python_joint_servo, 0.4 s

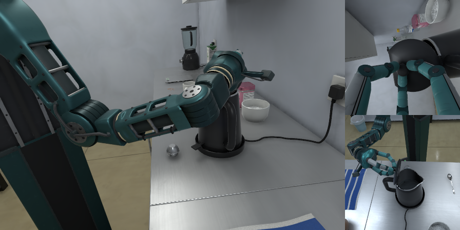R joints -26 18 89 104 -61 138, 376 412 294, -41 89 -21, -47 -40 -79, 17, tips 0 -16 151, 15 9 153, -14 8 152. Torso joints 829. Camera 632 -102 436, -62 66 -43, 76 65 -10
arm.servo_j([-0.461, 0.318, 1.561, 1.812, -1.060, 2.403])
arm.gripper.move(0.017)
arm.move_thumb(0.000, -0.016, 0.151)
arm.move_index(0.015, 0.009, 0.153)
arm.move_middle(-0.014, 0.008, 0.152)
torso.move(0.829)

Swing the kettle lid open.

arm.servo_j([-0.438, 0.324, 1.449, 1.962, -1.079, 2.348])
arm.gripper.move(0.002)
arm.move_thumb(0.000, -0.003, 0.145)
arm.move_index(-0.006, -0.004, 0.140)
arm.move_middle(0.004, -0.003, 0.140)
